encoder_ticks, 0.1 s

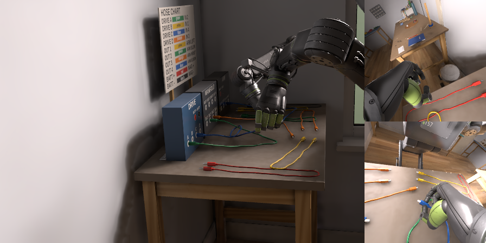R joints 105 21 -114 80 -39 87 85, 413 -92 39, -6 -19 -98, -83 55 -6, 0, tips 18 35 106, 19 57 108, 7 45 63, -10 43 56, -22 42 50. L joints 137 45 -125 126 -88 104 -17, 399 283 137, 24 0 -97, 1 -100 0, 9, tips 18 -30 107, 18 -64 108, 7 -43 74, -10 -40 66, -21 -39 59. Torso joints 256. Base. Camera 201 1483 504, 32 -91 -26, -95 -32 -7
3248,2292,745,2963,1605,3043,3019,0,18,35,106,19,57,108,7,45,63,-10,43,56,-22,42,50,3607,2558,620,3483,1047,3230,1852,9,18,-30,107,18,-64,108,7,-43,74,-10,-40,66,-21,-39,59,256,0,0,2048

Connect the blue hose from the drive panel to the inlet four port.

3249,2283,747,2927,1550,3147,2869,0,19,49,98,22,43,99,7,45,62,-10,43,56,-22,42,50,3607,2558,620,3483,1047,3230,1852,9,17,-29,106,17,-64,108,6,-44,73,-10,-40,66,-21,-39,59,256,0,0,2048
